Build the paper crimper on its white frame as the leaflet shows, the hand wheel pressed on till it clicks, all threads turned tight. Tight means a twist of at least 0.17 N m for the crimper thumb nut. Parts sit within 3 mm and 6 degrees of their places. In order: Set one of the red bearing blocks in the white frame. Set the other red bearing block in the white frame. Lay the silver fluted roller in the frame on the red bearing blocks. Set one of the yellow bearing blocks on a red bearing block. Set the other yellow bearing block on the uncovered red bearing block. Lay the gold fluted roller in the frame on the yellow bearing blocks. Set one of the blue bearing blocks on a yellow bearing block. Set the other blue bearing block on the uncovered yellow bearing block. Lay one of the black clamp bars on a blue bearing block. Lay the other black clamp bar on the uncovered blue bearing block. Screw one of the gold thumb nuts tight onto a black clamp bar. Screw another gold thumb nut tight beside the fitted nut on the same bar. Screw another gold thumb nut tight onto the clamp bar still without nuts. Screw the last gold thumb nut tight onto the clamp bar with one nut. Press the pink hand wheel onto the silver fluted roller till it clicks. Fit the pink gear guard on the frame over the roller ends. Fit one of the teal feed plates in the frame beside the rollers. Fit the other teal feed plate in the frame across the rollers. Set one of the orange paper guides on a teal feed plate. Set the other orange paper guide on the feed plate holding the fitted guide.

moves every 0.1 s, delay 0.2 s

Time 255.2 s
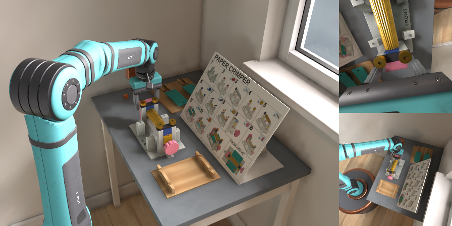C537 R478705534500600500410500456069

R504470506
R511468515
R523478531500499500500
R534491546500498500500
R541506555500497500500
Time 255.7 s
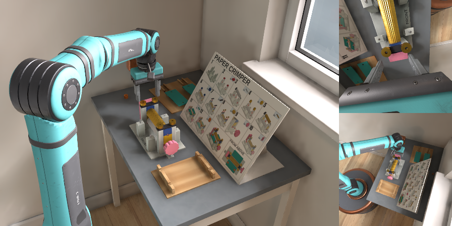C537 R481695539500600500411500455069

R543515558500497500500
R541523556500497500500
R540529554501497499500
R535536547501497499500
R529538538
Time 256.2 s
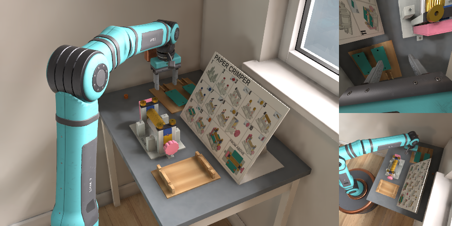C537 R498700562499600500412499452069

R518534524500498500500
R510525513
R503513504
R501505500501500499500
hold
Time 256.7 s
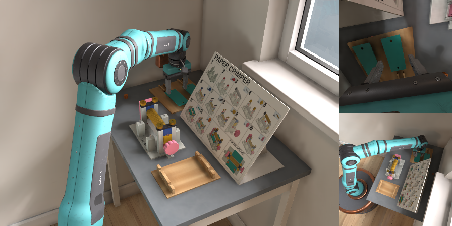C537 R508716576499600499414499449069

hold
hold
R500506499
R500514499
R500519499
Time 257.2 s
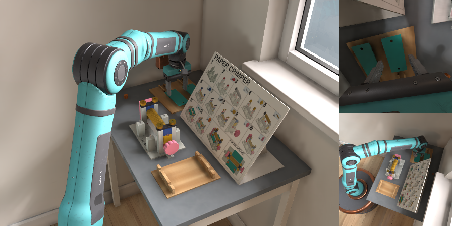C537 R508716576500600500414500449069

R500517499
R500510498
hold
R500500499
hold
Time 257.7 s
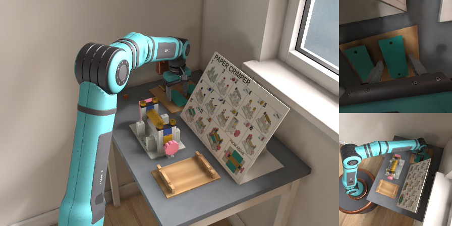C537 R508723575500600500414500449069

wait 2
R500498499500500500460
R500498499500500500460
R500498499500500500460
R500498499500500500490
R500497499500500500490
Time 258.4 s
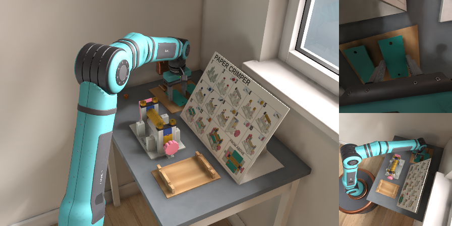C537 R508723576500600500414500449055

R499488498500500501490
R498476495500500502500
R494461480497501507500
R490453461493502512500
R490454442491503516500
R492462430489503518500
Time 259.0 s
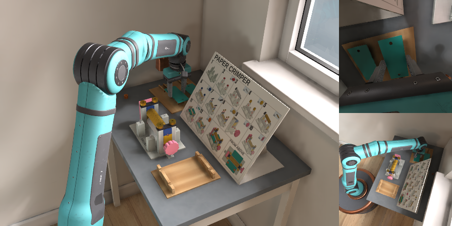C537 R506715572495600498414495450055

R497471423489503519500
R499477421489502519500
R500483419490502519500
R498488420490502518500
R493499432492502515500
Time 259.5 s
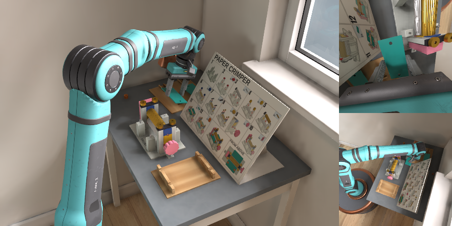C537 R504701544471595486416468456055

R487511448494502511500
R487519469496501506500
R491520485
R496513496
hold
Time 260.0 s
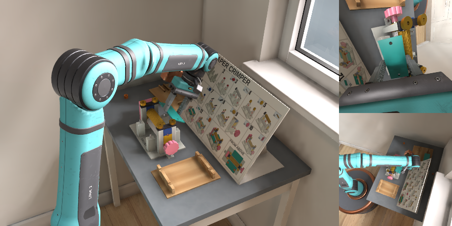C537 R501703517452585477424447463055

hold
R500499499
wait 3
R500501499
R500504500
R500506500
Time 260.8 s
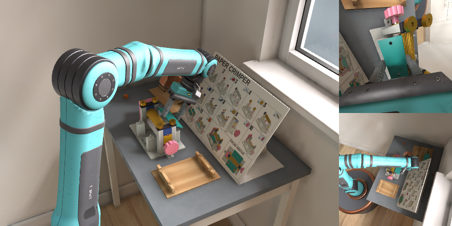C537 R500706517452584476424446463055

R500506499
R500505499
R500505499
hold
R499501499
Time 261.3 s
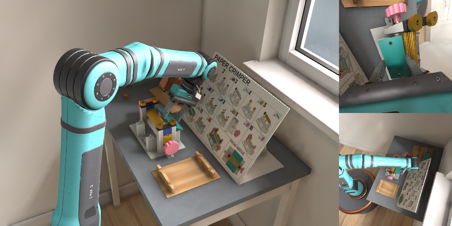C537 R500708517452584477424446463055

hold
hold
R500499499500500500510
R500499499500500500505
hold
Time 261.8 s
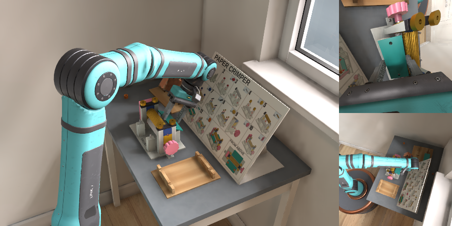C537 R500709517452584476424446463055

hold
R502494500
R507486503
R513473512501500499500
R519459527502499496500
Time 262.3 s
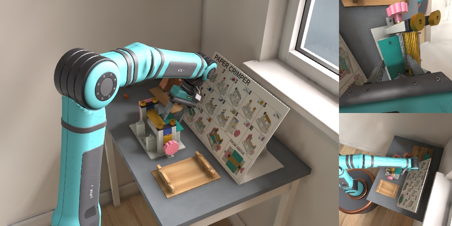C537 R501709517452584476424446463060

R521452542504499493500
R521452553505498491500
R521458560506498489500
R521466566506498488500
R521476571507498487500
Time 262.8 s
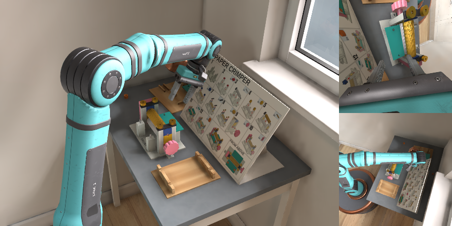C537 R508693530458588479421453460060

R521488574507498486500
R521503575508498486500
R520517574508498486500
R518532567508498486500
R516546560508498487500
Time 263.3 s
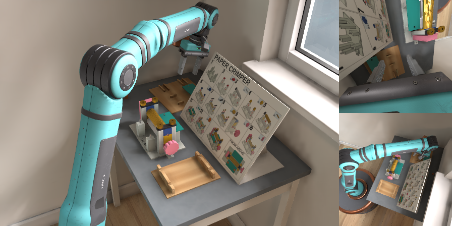C537 R518684562477596487415474454060

R513555547507498489500
R510560535506499490500
R506554521505499492500
R503541511504499495500
R502525503503499497500
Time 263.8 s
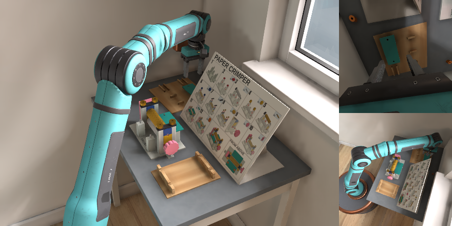C537 R525704587495600496414494450060

R500512500
hold
hold
hold
R500499499500500500509
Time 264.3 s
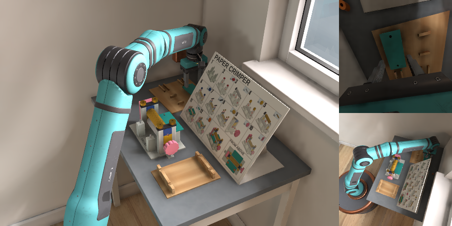C537 R525716590500600500414500449060

hold
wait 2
R500499499
R500506499
R500514499500501500500
R500518499
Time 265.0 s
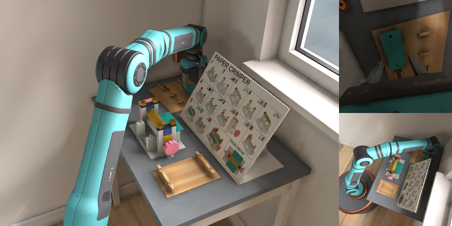C537 R525716590500600500414500449069

R500517499
R500510499
hold
hold
hold
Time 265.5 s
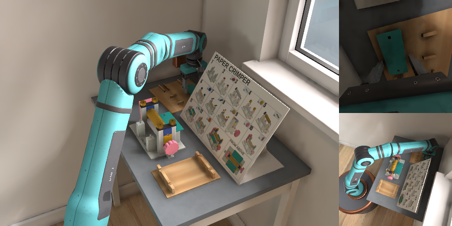C537 R526723590500600500414500450069

R500498498500500500460
R500498498500500500460
R500498499500500500460
R500498499501500500490
R500497499501500500490
